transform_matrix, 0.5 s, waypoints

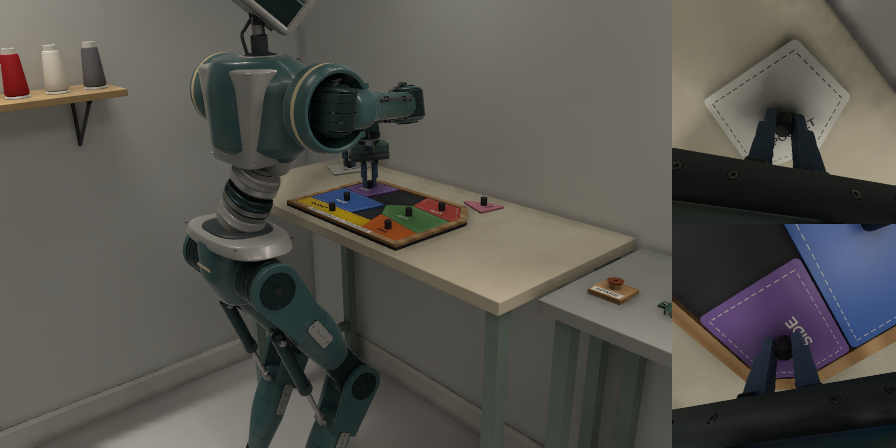R 452 141 30, 0 0 -100, -90 44 0, 17. L 575 386 22, 0 0 -100, 49 -87 0, 17. Base. Camera -720 -1245 575, 56 75 -35, 79 -61 -4
right matrix: -0.439 -0.899 -0.001 0.452 -0.899 0.439 0.001 0.141 -0.001 0.001 -1.000 0.030; gripper: 0.017
left matrix: 0.870 0.493 0.000 0.575 0.493 -0.870 0.001 0.386 0.000 -0.001 -1.000 0.022; gripper: 0.017
base: 0.000 0.000 0.000

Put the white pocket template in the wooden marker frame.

right matrix: -0.438 -0.899 -0.001 0.451 -0.899 0.438 0.001 0.141 -0.001 0.001 -1.000 0.029; gripper: 0.059
left matrix: 0.870 0.494 0.001 0.574 0.494 -0.870 0.001 0.386 0.001 0.000 -1.000 0.034; gripper: 0.011
